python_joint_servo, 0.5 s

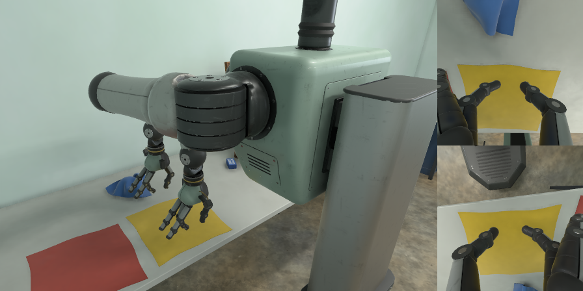R joints 87 -8 -113 101 -68 -8 111, 336 92 89, 0 0 -100, 5 100 0, 41, tips 0 -30 145, 23 101 131, 0 29 147, -23 101 131. L joints 87 10 -115 68 -65 7 -123, 591 74 84, -1 -1 -100, -6 -100 1, 33, tips 0 27 145, 23 -102 129, 0 -24 146, -23 -100 132. Torso joints 806. Base. Camera -281 518 684, 70 -59 -41, -64 -77 2
right.servo_j([1.510, -0.142, -1.976, 1.766, -1.190, -0.135, 1.942])
right.gripper.move(0.041)
right.move_thumb(0.000, -0.030, 0.145)
right.move_index(0.023, 0.101, 0.131)
right.move_middle(0.000, 0.029, 0.147)
right.move_ring(-0.023, 0.101, 0.131)
left.servo_j([1.521, 0.179, -2.007, 1.194, -1.133, 0.120, -2.152])
left.gripper.move(0.033)
left.move_thumb(0.000, 0.027, 0.145)
left.move_index(0.023, -0.102, 0.129)
left.move_middle(0.000, -0.024, 0.146)
left.move_ring(-0.023, -0.100, 0.132)
torso.move(0.806)
base.move(0.000, 0.000, 0.000)

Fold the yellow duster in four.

right.servo_j([1.463, -0.136, -2.038, 1.733, -1.117, -0.183, 1.892])
right.gripper.move(0.035)
right.move_thumb(0.000, -0.027, 0.145)
right.move_index(0.023, 0.103, 0.129)
right.move_middle(0.000, 0.025, 0.146)
right.move_ring(-0.023, 0.102, 0.129)
left.servo_j([1.471, 0.126, -2.040, 1.101, -1.112, 0.112, -2.161])
left.gripper.move(0.027)
left.move_thumb(0.000, 0.024, 0.145)
left.move_middle(0.000, -0.022, 0.146)
left.move_ring(-0.023, -0.103, 0.130)
